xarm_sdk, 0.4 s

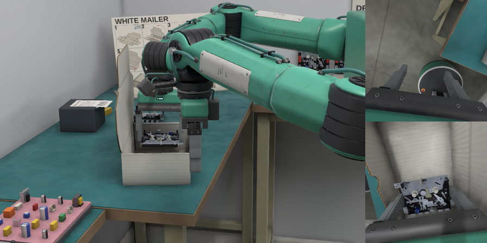R 619 -116 62, 3 -1 -100, 100 -2 3, 95. L 536 280 142, 0 0 -100, -1 -100 0, 80. Base. Camera 549 1372 524, 1 -96 -27, -100 0 -2
right.set_servo_cartesian([619.4, -115.9, 62.0, 178.1, 0.4, 88.9])
right.set_gripper_position(737)
left.set_servo_cartesian([536.1, 280.0, 141.9, 179.8, -0.2, -0.5])
left.set_gripper_position(618)
base.move(0.0, 0.0, 0.0)

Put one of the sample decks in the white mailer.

right.set_servo_cartesian([618.4, -115.3, 18.5, 178.2, 0.4, 89.0])
right.set_gripper_position(850)
left.set_servo_cartesian([536.0, 280.0, 141.9, 179.9, -0.2, -0.5])
